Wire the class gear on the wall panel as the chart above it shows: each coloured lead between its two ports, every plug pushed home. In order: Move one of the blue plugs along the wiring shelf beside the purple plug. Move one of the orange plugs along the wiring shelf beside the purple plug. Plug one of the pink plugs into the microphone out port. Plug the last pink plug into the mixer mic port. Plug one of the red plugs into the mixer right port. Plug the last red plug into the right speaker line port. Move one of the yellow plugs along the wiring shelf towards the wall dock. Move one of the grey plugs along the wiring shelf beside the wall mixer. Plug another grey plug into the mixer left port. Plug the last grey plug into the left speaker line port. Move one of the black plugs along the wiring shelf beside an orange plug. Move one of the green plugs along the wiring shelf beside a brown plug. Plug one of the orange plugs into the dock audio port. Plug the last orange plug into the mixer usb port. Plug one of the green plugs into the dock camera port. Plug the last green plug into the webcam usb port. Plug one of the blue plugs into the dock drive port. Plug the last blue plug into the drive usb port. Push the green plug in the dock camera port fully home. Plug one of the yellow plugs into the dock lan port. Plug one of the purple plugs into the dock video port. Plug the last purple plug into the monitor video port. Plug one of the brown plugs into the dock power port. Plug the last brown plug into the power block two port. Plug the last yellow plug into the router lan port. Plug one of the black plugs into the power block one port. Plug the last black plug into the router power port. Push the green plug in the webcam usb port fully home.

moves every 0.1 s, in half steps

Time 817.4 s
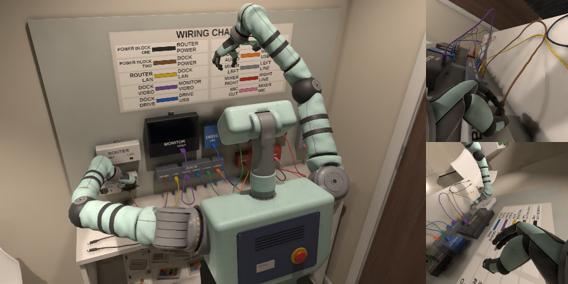C529 R514576529512584553402519494031t513517605i517561605m504561605e577585489 L414707519487593535406500465001t517471591i516454591m505462553e409658427

L502498499
L501498502
hold
hold
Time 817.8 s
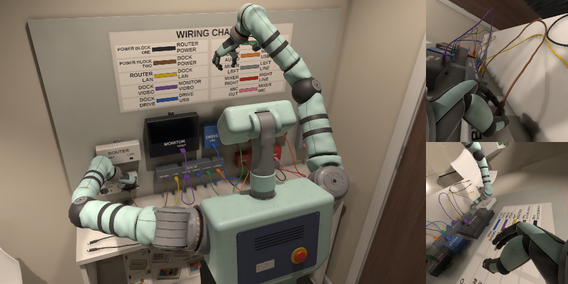C529 R514576529512584553402519494031t513517605i517561605m504561605e578585489 L414708519487593535406500465001t517471591i516454591m505462553e409658427

hold
hold
Lt500479486i504518487
L497496502t500478485i504519486
L495494503503500501500m500500499
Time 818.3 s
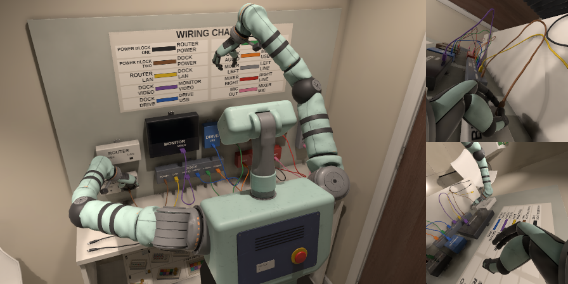C529 R514576529512584553402518494031t513517605i517561605m504561605e578585489 L413707519487593535406500465001t517471591i516454591m505462553e409658427

L493494505
L492496506
L491498508501500502500
L491498508
